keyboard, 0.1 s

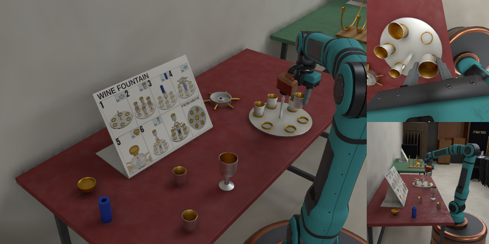R 431 772 1298, -1 100 0, 68 0 -74, 42. Camera 899, 0 56 83, 100 1 0

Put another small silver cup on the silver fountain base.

> d5 f16 w5 x14
